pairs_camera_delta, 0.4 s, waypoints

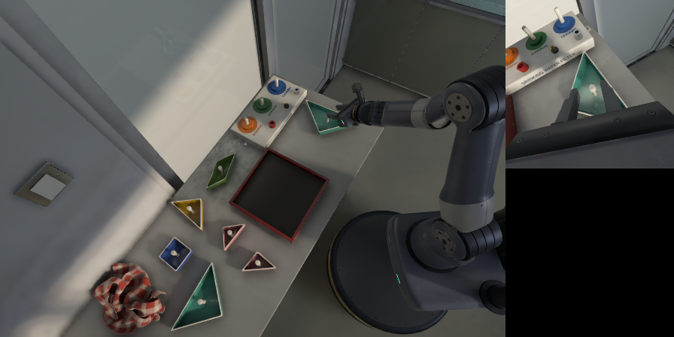R 302 -211 1076, -39 -21 90, 76 -62 19, 39. Base. Camera 1006, -11 -42 -90

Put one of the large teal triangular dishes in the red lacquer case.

position x=-10 y=+2 z=+41 rotation rx=-0.1 ry=-0.1 rz=-0.4 | base forward=+0 left=+0 turn_left=+0.0
